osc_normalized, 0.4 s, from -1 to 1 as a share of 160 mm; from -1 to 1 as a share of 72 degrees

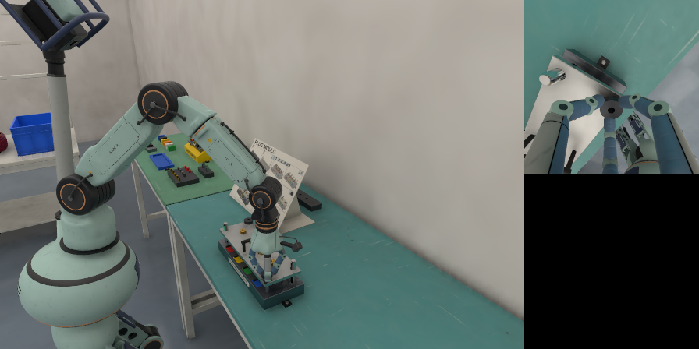R 379 -354 109, 0 0 -100, -100 -5 0, 26, tips 0 -21 146, 17 10 145, -21 9 145. Base. Camera -20 -1075 765, 44 81 -39, 88 -48 -2

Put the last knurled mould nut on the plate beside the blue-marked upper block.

[0.001, 0.002, 0.005, 0.000, -0.006, -0.391, 0.60, 0.000, -0.090, 0.029, 0.134, 0.028, 0.059, -0.147, 0.060, 0.072, 0.000, 0.000, 0.000]
